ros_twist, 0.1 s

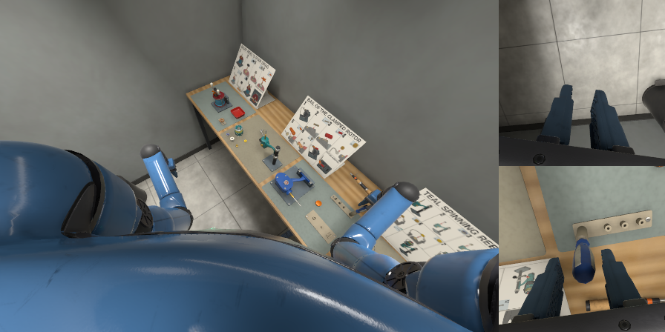R 412 -488 144, 0 0 -100, 68 74 0, 44. L 381 496 132, 0 0 -100, -50 86 0, 23. Base. Camera 94 14 936, 47 10 -88, 21 -98 0

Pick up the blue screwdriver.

right_twist: {linear: {x: 0.001, y: 0.000, z: -0.131}, angular: {x: 0.00, y: 0.00, z: 0.00}}
right_gripper: {position: 0.044}
left_twist: {linear: {x: 0.000, y: 0.000, z: 0.000}, angular: {x: 0.00, y: 0.00, z: 0.00}}
left_gripper: {position: 0.023}
cmd_vel: {linear: {x: 0.000, y: 0.000}, angular: {z: 0.00}}
